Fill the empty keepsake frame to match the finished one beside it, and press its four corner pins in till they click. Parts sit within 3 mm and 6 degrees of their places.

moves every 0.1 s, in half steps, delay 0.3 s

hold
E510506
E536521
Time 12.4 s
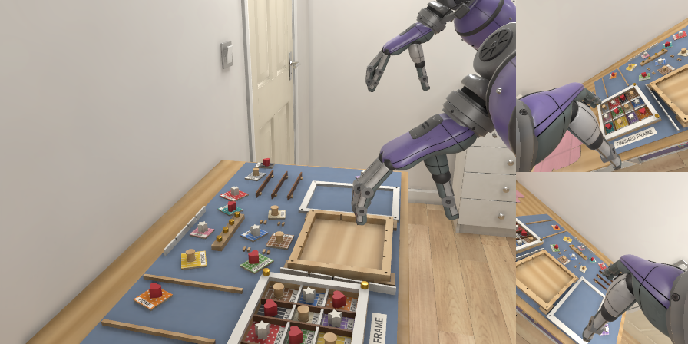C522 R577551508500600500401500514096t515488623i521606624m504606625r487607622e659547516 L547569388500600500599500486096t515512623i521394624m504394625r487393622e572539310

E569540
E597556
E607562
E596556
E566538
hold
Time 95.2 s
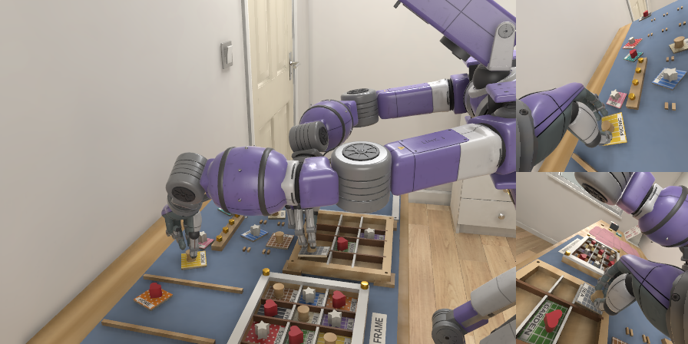C522 R521617452505597478466481408012t515534624i524561626m506558626r490543556e564574548 L458621456501600500546500411029t515475624i524431625m506431625r490460566e538570420

R499508498514500504500 L500506500
R503510495516500506500t501513496i498491496 L500504500
R503510495517500508500
R503510495514500506500
R502508493514500504500i498490497m500496498
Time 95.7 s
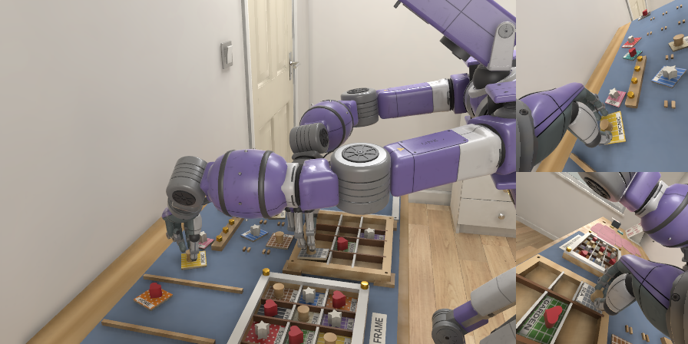C522 R521619452503599485467487407011t515534624i524562626m506557625r490543556e563572546 L458623456501600500546500411029t515475624i524431625m506431625r490460566e538571420

R503510495
R501510498502500501500
R500508500
hold
hold
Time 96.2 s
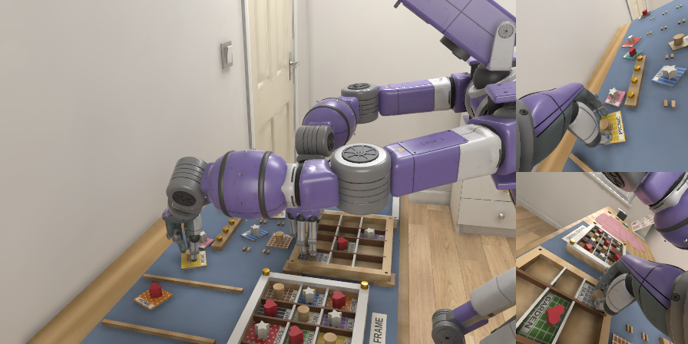C522 R521621451499600494467494406011t514534624i524562625m506557625r490543556e562569543 L458623456501600500546500411029t515475624i524431625m506431625r490460566e538571420

Rt501511497i498492497 Lt500499500i499502500m500502500
Rt501504499i499496499m500498499 L500500500500498500500t500496500i499506500m500505500
Rt500499500i500501500m500501500 Lt500496500m500505500
R500498500 L500500500500500500500t500496500i500506500m500505500
Rt500499500i500502500m500502500 Lt500496500i500506500m500505500
Rt500498500i500502500m500502500 Lt500496500i500506500m500505500
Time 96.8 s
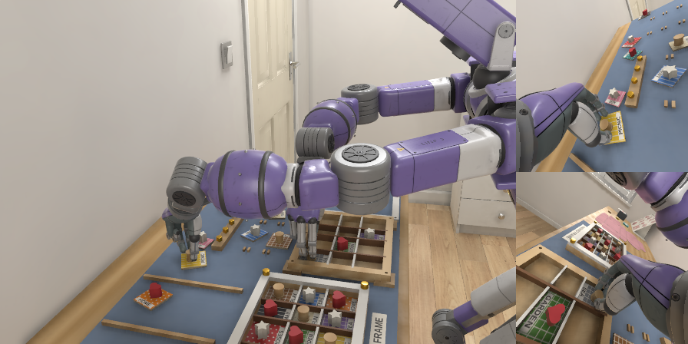C522 R521622452499600494467494406012t515533624i524562625m506557625r490543556e562569543 L458623456500600500547500412024t515473624i523435626m506435625r490460566e538571420

R500490500t500496500i500504500m500506500e497484497 Lt500496500i500506500m500505500
R501478502500502500500t500492500i500507500m500511500r500498505e499478502 Lt500499500i500502500m500501500
R499466511500506500500i500505500r500499505 Lt501494498i499504498m500502498
R496466528500514500500r500499505 L500500500t501488496i499506497m500504497r500500497
R490476559502530499500t501498500r500499505 L500490500t502484495i499507497m500506497
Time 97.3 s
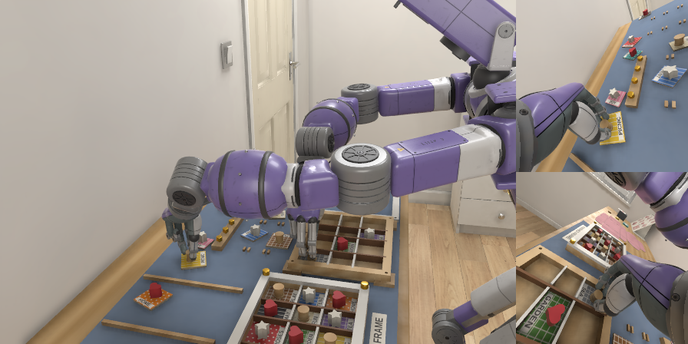C522 R521620452499600494467494406021t514529624i524567625m506563625r490543556e562567543 L458623456500600500547500412014t515470625i524441626m506441626r490460566e538571420

R487490585502544499500r500499505 L502476501t502486496r500500497
R486498608502554499500i499500500 L513456500500502500500i498508497r500500497
R484498623502562499500e531466591 L529442500501504498500
R483500626502566499500 L558446500503508497500r500500497
R481500626501566498500 L587460499503512497500e545482404
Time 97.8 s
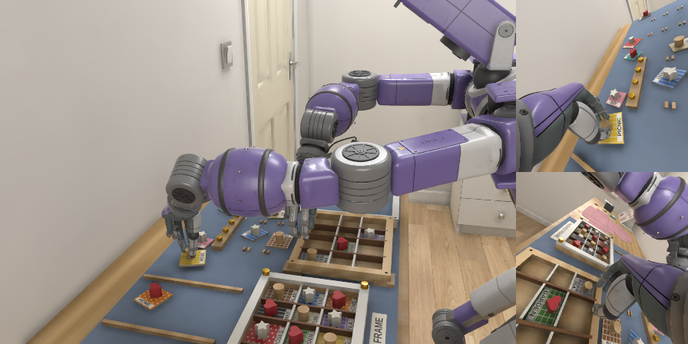C522 R519615465498600495445495417032t515523624i524571625m506571625r490540565e565560558 L459620457501600500547500412012t515468624i524441625m506441625r490460562e539569418

R479500629501568498500 L614478498505516496500r500499497
R480498631501568498500 L631492499505520494500
R481500628501566498500e534494551 L635500500505520494500
R480500631501566498500e535490548 L637502499506520492500r500499499
R481500626502566499500e530496539 L634500501506520492500
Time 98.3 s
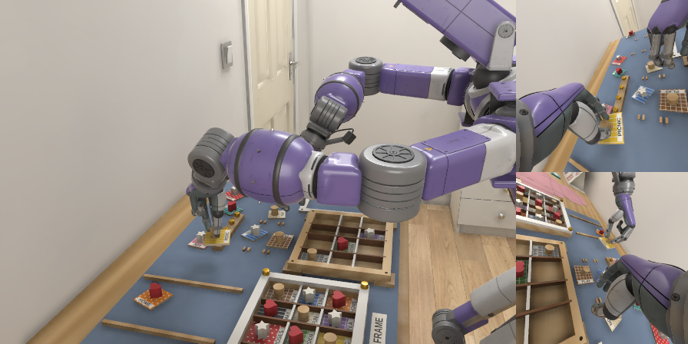C522 R514614498496600498408496460033t515523624i523571625m506571625r490540566e574556577 L478609457502600502538501407012t515469624i524442625m506441625r490459558e550566395

R479500629502568499500e526498532 L637500499506520492500
R481500626501566498500e522496525 L634498501504520493500r500499499
R480500631499566498500e521496523 L635500500504520493500
R481500628499566498500 L634500501504520493500
R480500631501566498500 L630502502504518493500
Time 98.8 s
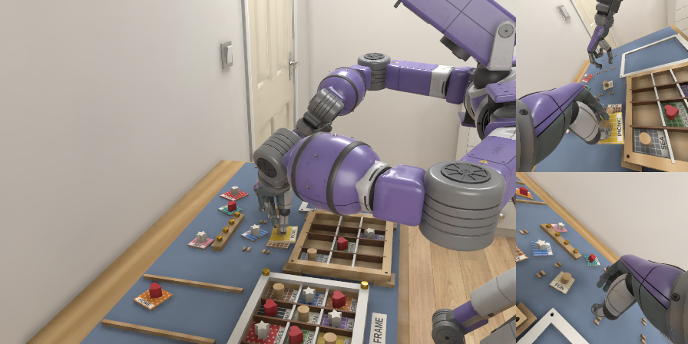C522 R509614531497600500402497519033t515523624i523571625m506571625r490540566e582555587 L513609457507600505522504402012t515469624i524442625m506441625r490458557e568564378

R481500626501566498500 L611512501504516493500
R480500631500568500500e498502499 L590524501502514493500
R481500626500566500500e494498493 L558530500
R480502625500564500500 L532528501501504498500
R483510607499554498500 L513518500501502498500
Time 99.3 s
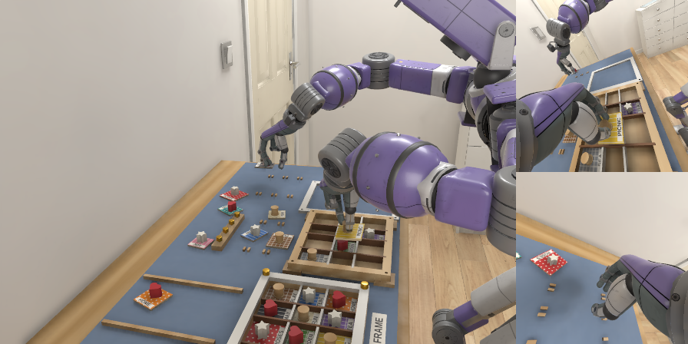C522 R504614565499600500429499570033t515523624i523571625m506571625r490540566e585556590 L545610457513599507507506400012t515469624i524442625m506441625r490457556e582563370

R487516585500542500500
R492522552502526499500
R495522526502514499500
R496516509
hold
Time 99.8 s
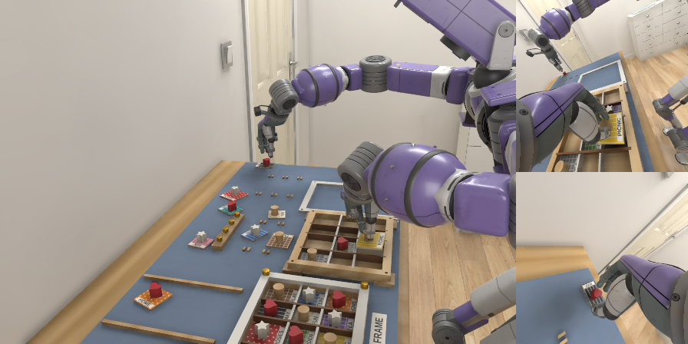C522 R500616592500600500469500595033t515523624i523571625m506571625r490540566e581559587 L551615457515599507504506400012t515469624i524442625m506441625r490457556e584563369

hold
hold
R500502500 L499502498500496500500
R501504502 L499506496501488496500
R499508502501500502500 L499510496501484496500
R499510502 L499512498501488498500
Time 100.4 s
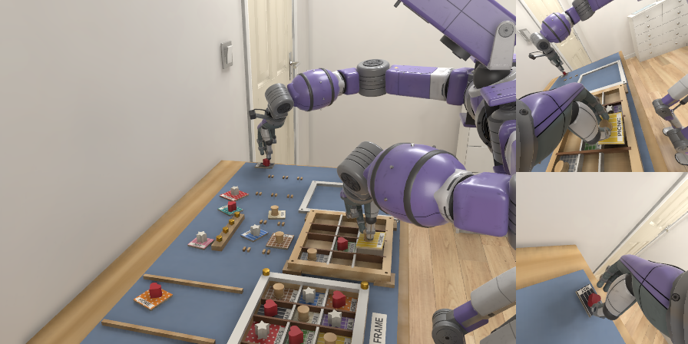C522 R500619594500600500473500596033t515523624i523571625m506571625r490540566e581561586 L551615457515599507504506400012t515469624i524442625m506441625r490457556e584563369

R500512500 L499510498
R500512500 L495506497500500500500
R500512500 L493504496498500501500
R500512500 L498506499496500507500
R500510500 L502508501493500512500
